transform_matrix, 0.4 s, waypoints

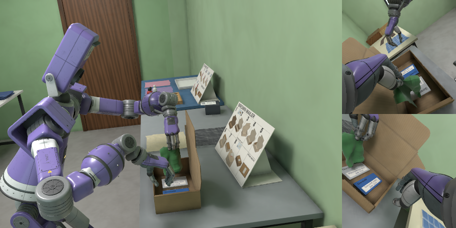R 449 -217 163, 9 2 -100, 98 19 9, 24, tips 15 27 124, 21 67 126, 4 66 125, -12 67 122. L 506 28 187, 0 0 -100, -1 100 0, 0, tips 14 -40 124, 22 -50 126, 4 -51 125, -13 -47 122. Base. Camera 456 -1231 779, 5 94 -33, 99 -8 -9
right matrix: -0.192 0.978 0.086 0.449 0.981 0.190 0.021 -0.217 0.005 0.088 -0.996 0.163; gripper: 0.024; thumb: 0.015 0.027 0.124; index: 0.021 0.067 0.126; middle: 0.004 0.066 0.125; ring: -0.012 0.067 0.122
left matrix: -1.000 -0.007 -0.002 0.506 -0.007 1.000 0.000 0.028 0.002 0.000 -1.000 0.187; gripper: 0.000; thumb: 0.014 -0.040 0.124; index: 0.022 -0.050 0.126; middle: 0.004 -0.051 0.125; ring: -0.013 -0.047 0.122
base: 0.000 0.000 0.000

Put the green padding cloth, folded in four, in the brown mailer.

right matrix: -0.190 0.978 0.085 0.449 0.982 0.189 0.023 -0.217 0.006 0.088 -0.996 0.163; index: 0.021 0.066 0.126; middle: 0.004 0.067 0.125
left matrix: -1.000 -0.007 -0.001 0.506 -0.007 1.000 -0.001 0.023 0.001 -0.001 -1.000 0.147; thumb: 0.019 -0.070 0.109; index: 0.019 -0.031 0.117; middle: 0.005 -0.042 0.121
